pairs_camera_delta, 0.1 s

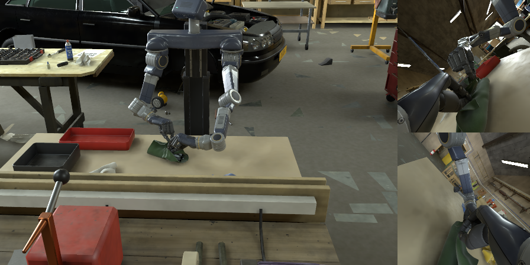R -144 33 1919, 30 95 2, 86 -27 -45, 0, tips 15 41 123, 16 55 124, 7 45 63, -11 43 56, -22 42 51. L -130 83 1878, -72 61 33, 67 74 7, 0, tips 13 -41 125, 25 -46 124, 6 -52 126, -10 -43 56, -22 -42 51. Base. Camera 1744, -1 -90 -43

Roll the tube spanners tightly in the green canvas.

R: position x=+1 y=+2 z=+3 thumb thumb_x=+4 thumb_y=+23 thumb_z=-11 index index_x=+5 index_y=-24 index_z=-12 middle middle_x=+0 middle_y=-1 middle_z=+1 ring ring_x=+0 ring_y=+0 ring_z=+0 little little_x=+0 little_y=+0 little_z=+0 | L: position x=+0 y=+2 z=+1 rotation rx=+0.0 ry=+0.1 rz=-0.3 thumb thumb_x=+5 thumb_y=-31 thumb_z=-15 index index_x=-6 index_y=+11 index_z=-6 middle middle_x=-2 middle_y=+16 middle_z=-9 ring ring_x=+0 ring_y=+0 ring_z=+0 little little_x=+0 little_y=+0 little_z=+0 | base forward=+0 left=+0 turn_left=+0.0
